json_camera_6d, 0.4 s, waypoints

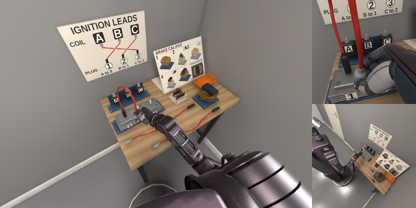R -106 69 648, -77 39 51, -7 -84 54, 14, tips 12 24 105, 20 51 105, 5 51 105, -8 34 48, -18 35 43. Base. Head -23 51. Camera 676, 0 -62 -78
{"arm": {"position": [-0.106, 0.069, 0.648], "rotation": [-0.639, -0.380, -0.669, -0.065, -0.840, 0.539], "gripper": 0.014, "thumb": [0.012, 0.024, 0.105], "index": [0.020, 0.051, 0.105], "middle": [0.005, 0.051, 0.105], "ring": [-0.008, 0.034, 0.048], "little": [-0.018, 0.035, 0.043]}, "base": [0.000, 0.000, 0.000], "head": [-0.407, 0.897]}

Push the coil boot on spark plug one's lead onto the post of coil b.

{"arm": {"position": [-0.131, -0.027, 0.691], "rotation": [-0.666, -0.406, -0.626, -0.010, -0.835, 0.551], "gripper": 0.000, "thumb": [0.015, 0.046, 0.097], "index": [0.019, 0.042, 0.101], "middle": [0.005, 0.040, 0.100], "ring": [-0.008, 0.035, 0.047], "little": [-0.018, 0.036, 0.042]}, "base": [0.000, 0.000, 0.000], "head": [-0.405, 0.895]}
